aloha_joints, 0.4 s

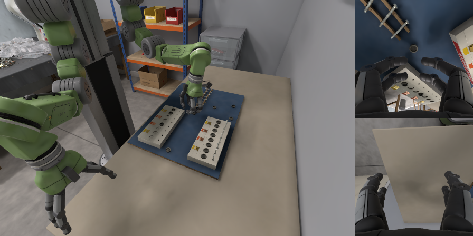R joints 47 -9 58 70 65 -144 -77, 403 -501 91, 18 0 -98, 0 100 0, 126, tips 18 -74 147, 18 74 147, -18 74 147, -18 -74 147. L joints -21 -5 65 43 140 134 -67, 477 -3 43, -12 -14 -98, 76 -65 0, 24, tips 18 21 130, 18 -20 131, -18 -20 130, -18 20 130. Torso joints 692. Base. Camera 708 -557 516, -35 67 -66, 90 44 -3
[-0.371, -0.085, 1.137, 0.744, 2.446, 2.346, -1.163, 0.19, 0.018, 0.021, 0.130, 0.018, -0.020, 0.131, -0.018, -0.020, 0.130, -0.018, 0.020, 0.130, 0.828, -0.157, 1.006, 1.214, 1.129, -2.510, -1.348, 1.00, 0.018, -0.074, 0.147, 0.018, 0.074, 0.147, -0.018, 0.074, 0.147, -0.018, -0.074, 0.147, 0.692, 0.000, 0.000, 0.000]

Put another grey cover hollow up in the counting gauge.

[-0.349, -0.075, 1.111, 0.729, 2.464, 2.309, -1.227, 0.19, 0.018, 0.021, 0.130, 0.018, -0.020, 0.131, -0.018, -0.019, 0.130, -0.018, 0.020, 0.130, 0.829, -0.158, 1.006, 1.214, 1.129, -2.510, -1.348, 1.00, 0.018, -0.074, 0.147, 0.018, 0.074, 0.147, -0.018, 0.074, 0.147, -0.018, -0.074, 0.147, 0.692, 0.000, 0.000, 0.000]
